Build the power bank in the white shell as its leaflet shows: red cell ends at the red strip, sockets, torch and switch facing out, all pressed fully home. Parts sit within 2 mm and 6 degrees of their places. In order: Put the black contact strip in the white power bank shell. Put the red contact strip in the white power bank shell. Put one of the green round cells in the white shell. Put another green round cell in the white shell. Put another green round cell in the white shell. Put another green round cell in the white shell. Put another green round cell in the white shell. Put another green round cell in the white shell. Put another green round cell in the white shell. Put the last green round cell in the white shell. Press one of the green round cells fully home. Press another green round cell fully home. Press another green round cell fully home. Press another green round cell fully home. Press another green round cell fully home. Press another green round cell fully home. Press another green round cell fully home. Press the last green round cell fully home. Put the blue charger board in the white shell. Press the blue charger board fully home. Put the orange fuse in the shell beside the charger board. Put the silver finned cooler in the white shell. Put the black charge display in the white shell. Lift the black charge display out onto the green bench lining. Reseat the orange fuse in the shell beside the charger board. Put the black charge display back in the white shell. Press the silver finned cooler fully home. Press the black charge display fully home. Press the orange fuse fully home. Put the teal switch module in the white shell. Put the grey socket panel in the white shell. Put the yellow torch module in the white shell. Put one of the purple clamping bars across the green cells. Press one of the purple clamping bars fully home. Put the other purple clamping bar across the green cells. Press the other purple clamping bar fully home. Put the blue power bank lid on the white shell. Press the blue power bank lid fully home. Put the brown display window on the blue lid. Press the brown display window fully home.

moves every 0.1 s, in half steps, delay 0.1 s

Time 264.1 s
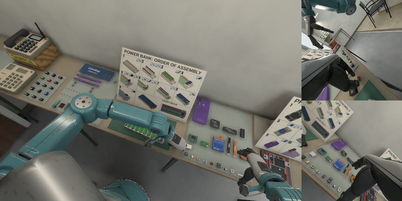C559 R593654270500600500533500594096t515488623i521606624m504606625e587653192 L537683296508599511406504533006t515468625i516439625m506458572e442626317

L503500501490426499500e504550491
L504498503489424497500m500499501e509558484
L503498505491424496500
L502498504493426495500
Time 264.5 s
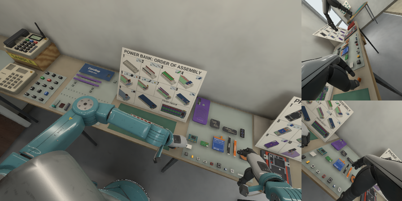C559 R593654270500600500533500594096t515488623i521606624m504606625e587653192 L538682297504600506404505471006t515468625i515438625m506457574e444635314

L501500502494438497500
L501500502495452496500
L501500502497472499500
L500500500500490500500
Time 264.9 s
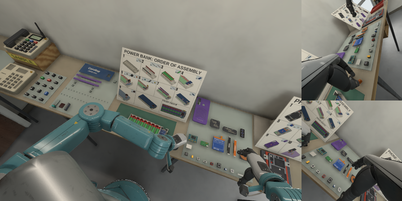C559 R593654269500600500533500594096t515488623i521606624m504606625e587653192 L538682297505600503421506439006t515468625i515438625m506457574e449638311

hold
hold
hold
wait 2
L499506494500498500500
